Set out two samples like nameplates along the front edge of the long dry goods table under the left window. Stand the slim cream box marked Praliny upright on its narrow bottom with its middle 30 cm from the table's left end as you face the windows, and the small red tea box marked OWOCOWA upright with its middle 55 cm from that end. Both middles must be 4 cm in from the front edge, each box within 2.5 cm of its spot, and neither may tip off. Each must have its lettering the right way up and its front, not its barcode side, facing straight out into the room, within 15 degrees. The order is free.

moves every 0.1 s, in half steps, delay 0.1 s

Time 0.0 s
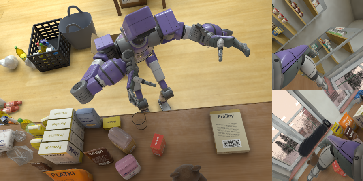C556 R464733394574516435433509426096t515488623i521606624m504606625r487607622e383738409 L564716421517504402402506483096t515512623i521394624m504394625r487393622e571769497

hold
Lt507496501i500497499m500499500
Lt537474501i501491496m500491499r500496499
Lt557443487i503475486m500478495r499487495
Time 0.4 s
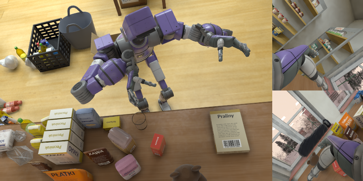C556 R464733394574516435433509426096t515488623i521606624m504606625r487607622e383738409 L564716421517504402402506483096t517511624i521394624m504394625r487393622e571769497

Lt548419466i505470479m500462483r497472485
Lt508415454i504474478m500466480r496470480
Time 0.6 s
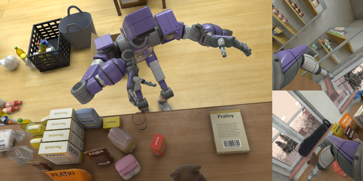C556 R464733394574516435433509426096t515488623i521606624m504606625r487607622e383738409 L564716421517504402402506483088t555486623i522384620m504382624r487387620e571769497

Lt484442465i503485485m501480484
Li501495495m501492492r498491492
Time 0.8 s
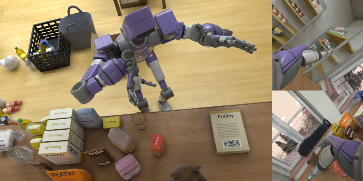C556 R464733394574516435433509426096t515488623i521606624m504606625r487607622e383738409 L564716421517504402402506483052t579427592i525365606m504355610r485365607e571769497

Lt489492496i500499499m500498498
Lt497498500i499518510m500511508r500504504
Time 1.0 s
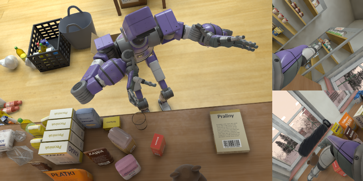C556 R464733394574516435433509426096t515488623i521606624m504606625r487607622e383738409 L564716421517504402402506483032t562401577i526361602m505348603r483357600e571769497

Lt502502502i498541511m500537517r502524514
Lt504504503i497550500m500552509r503547513
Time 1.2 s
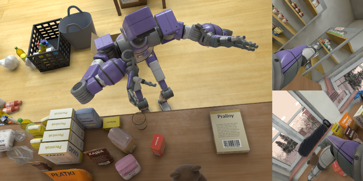C556 R464733394574516435433509426096t515488623i521606624m504606625r487607622e383738409 L564716421517504402402506483026t559399576i526366607m504351606r483358601e571769497

Lt502503502i498536492m500547497r503550503
Lt503503501m500529493r502535493
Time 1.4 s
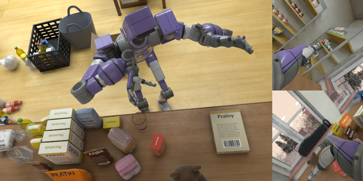C556 R464733394574516435433509426096t515488623i521606624m504606625r487607622e383738409 L564716421517504402402506483000t561401578i524403613m505386619r485385614e571769497

Li500505497
Lm500505499r500506497
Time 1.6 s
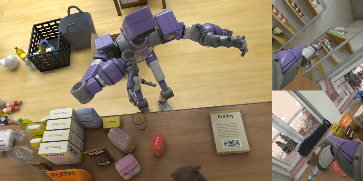C556 R464733394574516435433509426096t515488623i521606624m504606625r487607622e383738409 L564716421517504402402506483000t562403579i523418606m505411612r487415610e571769497

Lr500503498
L500508496502502497500
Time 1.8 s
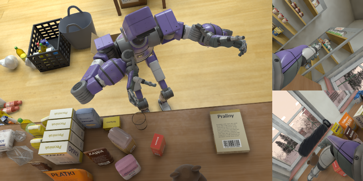C556 R464733394574516435433509426096t515488623i521606624m504606625r487607622e383738409 L564716421517504402402506483000t564404579i523419605m505415612r487420607e571769497

L499518486504506493500
L501536470511510485500
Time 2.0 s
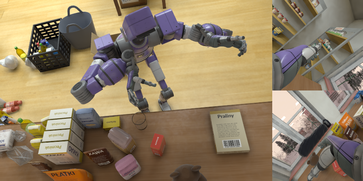C556 R464733394574516435433509426096t515488623i521606624m504606625r487607622e383738409 L564717421517504401402507484000t564404579i523420605m505415611r487421606e572769498

L500554456517516480500
L501564447519520476500
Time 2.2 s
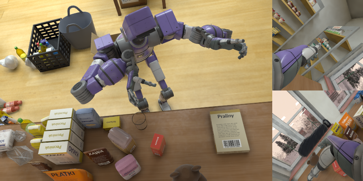C556 R464733394574516435433509426096t515488623i521606624m504606625r487607622e383738409 L563720418514507401402512487000t564404579i523420605m505415611r487421606e572771500

L500566444520520474500e503510539
L500568444521520473500e502506532
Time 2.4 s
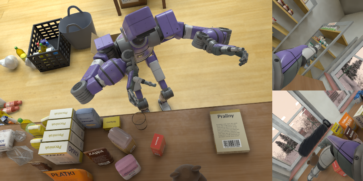C556 R464733394574516435433509426096t515488623i521606624m504606625r487607622e383738409 L563727412507513401402521496000t564404579i523420605m505415611r487421606e572773505

L497568445521520473500e502508524
L499568446518520473500
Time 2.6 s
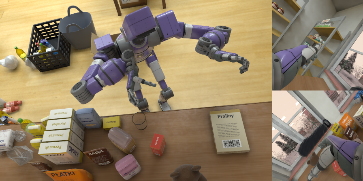C556 R464733394574516435433509426096t515488623i521606624m504606625r487607622e383738409 L563735406502520402405531505000t564404579i523420605m505415611r487421606e572774508

L500568444520522474500
L500570444521522473500
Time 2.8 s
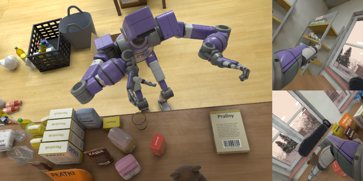C556 R464733394574516435433509426096t515488623i521606624m504606625r487607622e383738409 L562742401497527404409540514000t564404579i523420605m505415611r487421606e572775509

L497570445521520473500
L498570448520520474500
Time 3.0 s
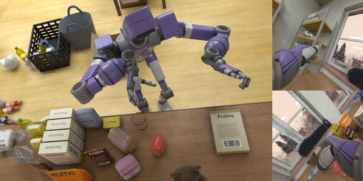C556 R464733394574516435433509426096t515488623i521606624m504606625r487607622e383738409 L562750395492535407415547525000t564404579i523420605m505415611r487421606e572776509

L498570448520520474500e497504482
L498572448519520472500e497500477
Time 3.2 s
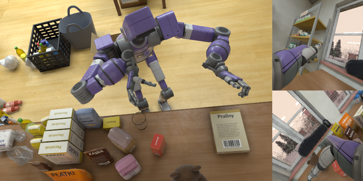C556 R464733394574516435433509426096t515488623i521606624m504606625r487607622e383738409 L562758389490542410422553534000t564404579i523419605m505415611r487421606e571778508

L498570448519520472500
L499570446520520474500
